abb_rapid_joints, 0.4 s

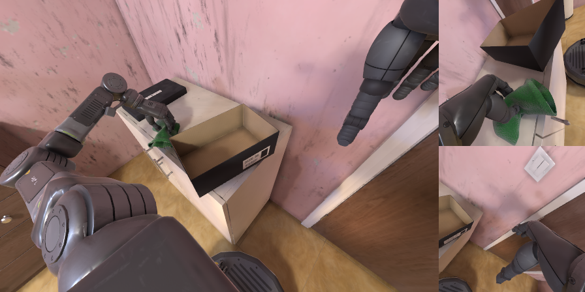R joints 141 11 -79 104 -83 100 -86, 365 52 344, 0 0 -100, 100 0 0, 96, tips 15 -12 123, 21 106 124, 4 106 125, -13 107 122, -28 104 102. L joints -47 65 69 90 111 -87 -68, 288 581 56, 0 0 -100, -68 73 0, 15, tips 16 -34 123, 20 -64 126, 5 -64 126, -13 -60 122, -27 -59 109. Torso joints 186. Camera 130 61 484, 42 50 -76, 68 -72 -11
T_ROB_R: MoveAbsJ [140.5,10.6,-79.0,103.9,-82.8,100.3,-85.6], vmax, fine, tool0;
T_ROB_R: g_MoveTo 96.0;
T_ROB_R: Set_thumb [14.9,-12.0,123.1];
T_ROB_R: Set_index [21.1,105.6,124.2];
T_ROB_R: Set_middle [3.9,106.3,125.3];
T_ROB_R: Set_ring [-12.6,106.7,121.6];
T_ROB_R: Set_little [-28.2,104.3,102.2];
T_ROB_L: MoveAbsJ [-46.5,65.4,68.7,89.8,110.7,-86.6,-68.4], vmax, fine, tool0;
T_ROB_L: g_MoveTo 15.0;
T_ROB_L: Set_thumb [15.9,-34.0,123.4];
T_ROB_L: Set_index [20.2,-64.1,125.8];
T_ROB_L: Set_middle [4.6,-63.8,125.6];
T_ROB_L: Set_ring [-12.8,-59.7,122.4];
T_ROB_L: Set_little [-27.1,-58.8,109.4];
Set_torso [185.7];

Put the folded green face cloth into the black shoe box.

T_ROB_R: MoveAbsJ [140.4,10.6,-79.0,104.0,-82.9,100.2,-85.6], vmax, fine, tool0;
T_ROB_L: MoveAbsJ [-46.3,66.1,71.3,89.9,110.6,-89.0,-66.6], vmax, fine, tool0;
T_ROB_L: g_MoveTo 0.1;
T_ROB_L: Set_thumb [19.3,-66.1,108.3];
T_ROB_L: Set_index [19.7,-43.3,118.2];
T_ROB_L: Set_middle [4.8,-52.5,121.0];
T_ROB_L: Set_ring [-12.6,-57.1,121.5];
T_ROB_L: Set_little [-27.1,-58.7,109.4];
